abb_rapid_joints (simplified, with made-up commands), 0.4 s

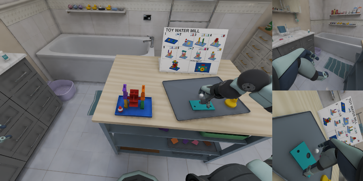R joints 155 88 40 122 81 21 -56, 413 -444 72, -6 -21 -98, 99 -15 -3, 57, tips 13 -8 104, 13 87 105, 5 37 62, -9 34 55. L joints 131 120 86 133 70 3 -19, 379 408 152, 47 -57 -68, -77 -64 1, 30, tips 13 -10 104, 12 -69 105, 5 -36 62, -9 -34 55. Torso joints 666. Base. Head -12 48. Camera 129 -17 548, 65 -14 -74, -21 -98 0
T_ROB_R: MoveAbsJ [155.4,87.6,39.8,121.8,81.4,21.1,-55.9], v10, fine, tool0;
T_ROB_R: g_MoveTo 57.1;
T_ROB_R: Set_thumb [12.6,-8.0,104.0];
T_ROB_R: Set_index [12.7,86.6,104.6];
T_ROB_R: Set_middle [5.4,36.8,62.0];
T_ROB_R: Set_ring [-8.6,33.6,55.2];
T_ROB_L: MoveAbsJ [130.7,119.8,86.0,133.2,70.3,2.6,-19.0], v10, fine, tool0;
T_ROB_L: g_MoveTo 30.0;
T_ROB_L: Set_thumb [12.5,-9.9,104.5];
T_ROB_L: Set_index [12.3,-68.6,105.0];
T_ROB_L: Set_middle [5.4,-36.4,62.1];
T_ROB_L: Set_ring [-8.6,-33.9,55.4];
Set_torso [666.2];
Set_base [0.0,0.0,0.0];
Set_head [-11.9,48.0];

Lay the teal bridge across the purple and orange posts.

T_ROB_R: MoveAbsJ [154.0,88.2,38.4,121.2,79.7,25.9,-55.4], v50, fine, tool0;
T_ROB_R: Set_thumb [12.6,-8.2,104.5];
T_ROB_R: Set_ring [-8.6,33.4,55.3];
T_ROB_L: g_MoveTo 30.5;
T_ROB_L: Set_thumb [12.6,-9.5,104.5];
T_ROB_L: Set_index [12.2,-68.4,105.0];
T_ROB_L: Set_middle [5.4,-36.4,62.2];
T_ROB_L: Set_ring [-8.6,-33.9,55.5];
